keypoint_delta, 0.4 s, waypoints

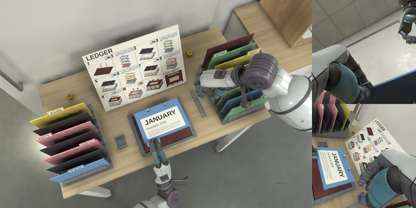R 191 864 390, 2 100 0, -90 2 43, 13, tips 21 41 153, 34 75 155, 9 75 154. L -7 1030 241, -30 -8 95, 10 99 12, 0, tips 20 -46 152, 27 -65 152, 6 -67 154. Base. Camera 1114, -1 93 38, 100 1 0

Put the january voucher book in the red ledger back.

R500500500504500497496500501t500500500i500500500m500500501 L499508503501534497499534503t505474490i502516492m501509496 B500500500
